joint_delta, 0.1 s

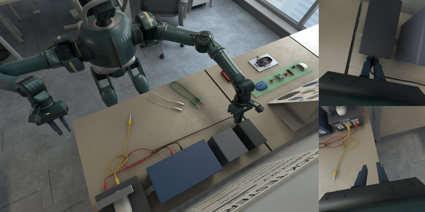R joints 145 77 -122 124 -87 83 45, 414 -331 184, 44 0 -90, 0 -100 -1, 27. L joints 98 40 -112 42 -74 61 0, 675 431 46, 38 0 -92, -1 -100 0, 11. Torso joints 263. Base. Camera 807 -84 813, -44 21 -87, 44 90 0

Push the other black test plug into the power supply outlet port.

L509519495538488482521490 B500500499
